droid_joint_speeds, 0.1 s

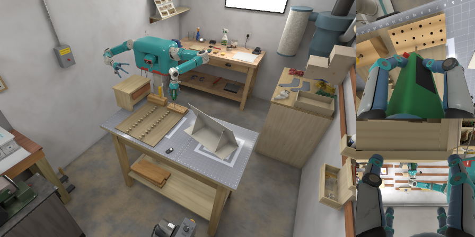R joints 20 66 -26 126 127 -48 -106, 331 -151 1227, -1 96 -29, -72 20 67, 126, tips 0 -73 123, 73 0 123, 0 73 124, -73 0 123. L joints 62 98 -72 120 95 -73 -24, 356 436 1152, 1 0 -100, -49 87 -1, 36, tips 0 24 121, 25 0 122, 0 -25 121, -24 0 121. Torso joints 652. Base. Camera 1641 1237 2123, -67 -39 -63, -51 86 0

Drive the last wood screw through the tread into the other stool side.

[0.00, 0.00, 0.00, 0.00, 0.00, 0.00, 0.00, 0.00, 0.000, 0.000, 0.000, 0.000, 0.000, 0.000, 0.000, 0.000, 0.000, 0.000, 0.000, 0.000, 0.00, 0.00, 0.00, 0.00, 0.00, 0.00, 0.00, 0.83, 0.000, 0.000, 0.000, 0.000, 0.000, 0.000, 0.000, 0.000, 0.000, 0.000, 0.000, 0.000, 0.000, 0.000, 0.000, 0.00]
